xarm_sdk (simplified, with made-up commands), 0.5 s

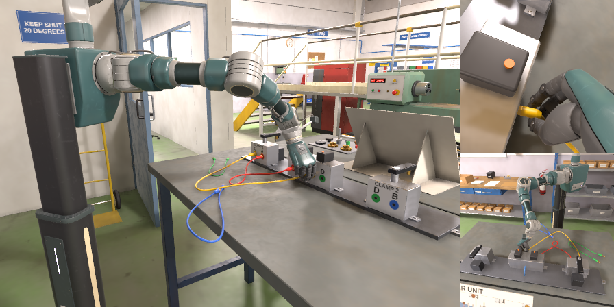R 368 -651 49, 36 5 -93, -70 -64 -31, 0, tips 14 41 123, 24 57 125, 5 48 123, -10 41 57, -21 41 52. Base. Camera -684 -755 415, 90 34 -26, 34 -94 -2
arm.set_servo_cartesian([367.5, -651.5, 49.4, -161.7, -11.5, -51.2])
arm.set_gripper_position(0)
arm.move_thumb(14.2, 40.7, 122.9)
arm.move_index(24.4, 56.5, 125.1)
arm.move_middle(4.5, 48.0, 122.9)
arm.move_ring(-9.7, 41.4, 57.4)
arm.move_little(-21.3, 40.6, 51.8)
base.move(0.0, 0.0, 0.0)

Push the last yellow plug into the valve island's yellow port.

arm.set_servo_cartesian([374.6, -653.1, 48.1, -161.7, -11.6, -51.2])
arm.move_thumb(22.2, 81.7, 95.9)
arm.move_index(18.8, 33.9, 114.2)
arm.move_middle(3.6, 30.1, 111.3)
arm.move_ring(-10.7, 42.3, 56.7)
arm.move_little(-21.2, 41.2, 51.3)
base.move(-0.2, 0.1, -0.1)
